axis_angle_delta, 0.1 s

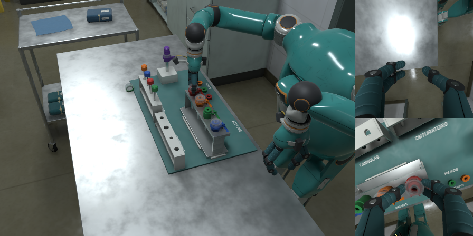R 452 -214 153, 0 0 -100, -32 -95 0, 32, tips 0 -25 145, 12 23 147, -12 24 147. L 401 337 251, 1 0 -100, -99 17 -1, 34, tips 0 26 145, 12 -25 147, -12 -25 146. Base. Camera 857 822 945, -23 -72 -65, -95 31 0

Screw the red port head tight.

right position: -0.1 -0.1 0.0; rotation: 0.01 0.00 -1.00 29.8; gripper: 1.7; thumb: 0.0 1.0 -0.3; index: 0.0 -0.7 -0.2; middle: 0.0 -0.7 -0.2
left position: 0.0 0.0 0.0; gripper: 3.4; index: 0.0 0.0 0.0; middle: 0.0 0.0 0.0
base: 0.0 0.0 0.0
